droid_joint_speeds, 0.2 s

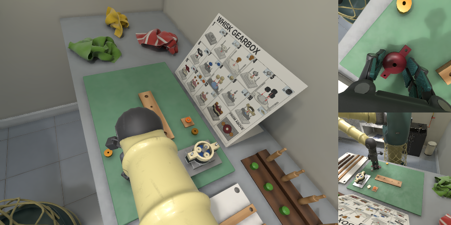R joints 117 53 51 124 94 68 -35, 600 -233 853, 0 0 -100, 99 17 0, 56. Torso joints 586. Base. Camera 498 -362 1361, 49 35 -80, 70 -71 12

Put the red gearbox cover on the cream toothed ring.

[0.15, 0.03, 0.05, 0.01, 0.16, 0.12, -0.02, 0.60, 0.000, 0.000, 0.000, 0.00]
